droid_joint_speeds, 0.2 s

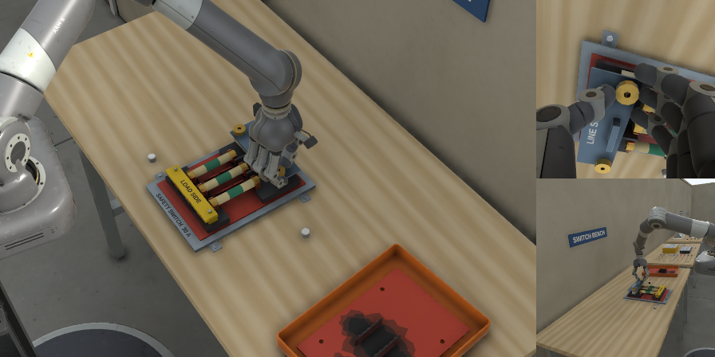R joints -43 66 -59 102 51 67 95, 610 10 955, 0 0 -100, -93 -37 0, 27, tips 0 -24 175, 30 18 177, 0 26 179, -30 18 177. Torso joints 910. Base. Camera 136 -1093 2293, 25 61 -75, 91 -42 -4

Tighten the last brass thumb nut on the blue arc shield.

[0.22, -0.34, 0.40, 0.02, -0.31, -0.41, -1.68, 0.79, 0.000, -0.013, 0.002, 0.000, 0.016, 0.000, 0.000, 0.018, 0.001, 0.000, 0.016, 0.000, 0.000, 0.000, 0.000, 0.00]
